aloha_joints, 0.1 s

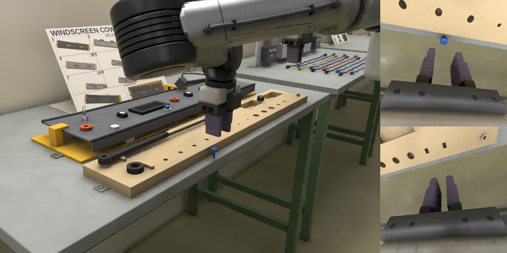R joints 77 56 -80 123 84 -94 67, 431 -240 154, 0 0 -100, 0 -100 0, 13. L joints 72 63 -95 134 69 -80 79, 350 254 55, 1 0 -100, 9 -100 0, 30. Torso joints 373. Base. Camera -137 873 344, 64 -69 -34, -73 -69 2
[1.263, 1.093, -1.666, 2.339, 1.202, -1.403, 1.371, 0.32, 1.349, 0.969, -1.389, 2.145, 1.466, -1.638, 1.163, 0.14, 0.373, 0.000, 0.000, 0.000]

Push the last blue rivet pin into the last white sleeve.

[1.244, 1.090, -1.674, 2.329, 1.180, -1.391, 1.370, 0.32, 1.349, 0.969, -1.389, 2.145, 1.466, -1.638, 1.162, 0.14, 0.373, 0.000, 0.000, 0.000]
